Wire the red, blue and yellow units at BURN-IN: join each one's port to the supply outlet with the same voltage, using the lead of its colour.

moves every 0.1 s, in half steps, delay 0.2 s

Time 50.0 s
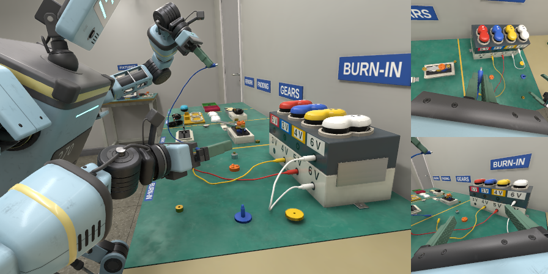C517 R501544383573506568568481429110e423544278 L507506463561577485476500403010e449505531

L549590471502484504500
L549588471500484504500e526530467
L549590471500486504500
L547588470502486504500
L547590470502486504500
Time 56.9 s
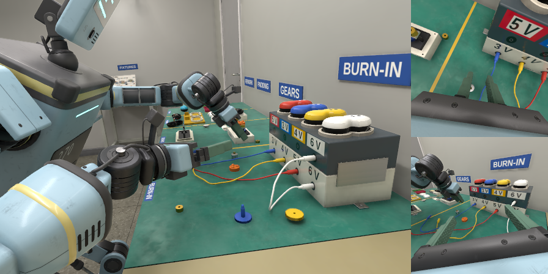C517 R501544383573506568568481429110e423544278 L523562455552584516530499405030e460530515

L403510546502466501500e483452539
L403516546501468503500e483448532
L409520544500468504500e483450527
L421524540500472504500e485454521
L438532535499478502500e486460515
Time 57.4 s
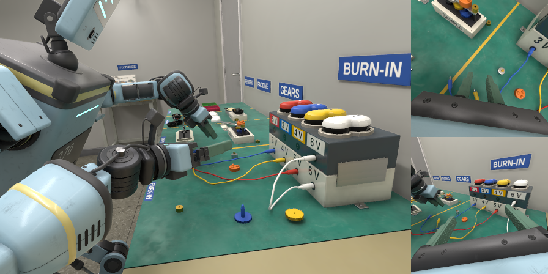C517 R501544383573506568568481429110e423544278 L497564467545583531557500418030e455518526

L460536527499484502500e490470508
L480536521501490503500e495486508
L494530513e498502503
L500520507499498502500
L502510504
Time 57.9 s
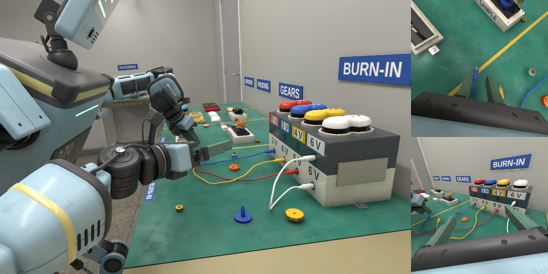C517 R501544383573507568568482429110e423545278 L484573474539584538569501428030e452513528

hold
L501502498
hold
hold
L501502503500502500495
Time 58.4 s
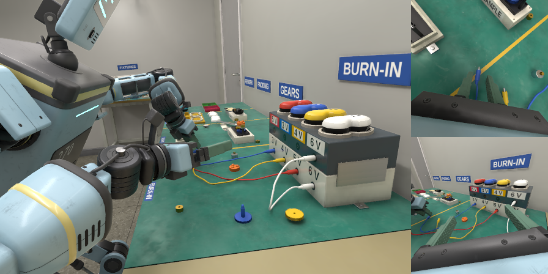C517 R501544383573506568568481429110e423544278 L485575475538584538570500428030e452513529

L501506503500506500500
L502508504500508500500
L501508506500510500500
L501508506501508498500
L501510506501508498500
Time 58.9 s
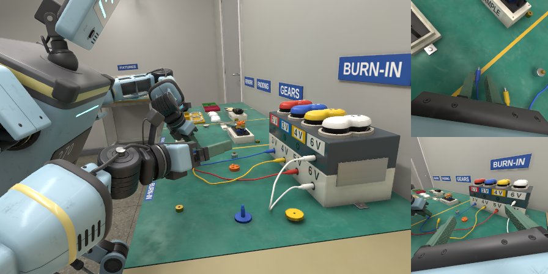C517 R501544383573506568568481429110e423544278 L485576475540584536566500425025e451514531

L502510504500508500500
L502510501
L500508500
L500508500
L500510500
